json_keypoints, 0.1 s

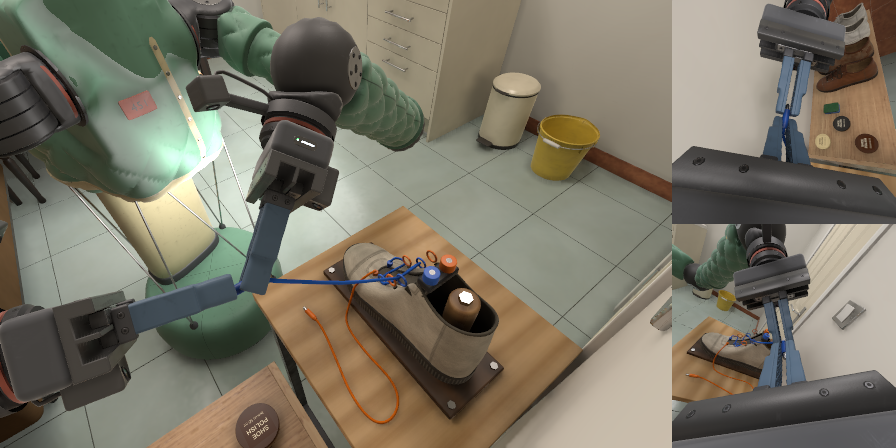R 727 -315 330, 48 87 -14, 62 -22 75, 7. L 741 -289 326, 26 -84 -47, -62 23 -75, 7. Camera 905 -391 582, -40 55 -73, 83 56 -4
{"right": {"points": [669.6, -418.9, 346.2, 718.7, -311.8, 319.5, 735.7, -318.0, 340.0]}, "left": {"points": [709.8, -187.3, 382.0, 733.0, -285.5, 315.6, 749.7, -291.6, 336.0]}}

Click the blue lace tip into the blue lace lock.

{"right": {"points": [669.1, -419.0, 346.2, 714.7, -310.7, 315.4, 738.5, -319.3, 344.2]}, "left": {"points": [709.6, -187.2, 382.1, 735.1, -286.2, 318.3, 747.5, -290.7, 333.6]}}
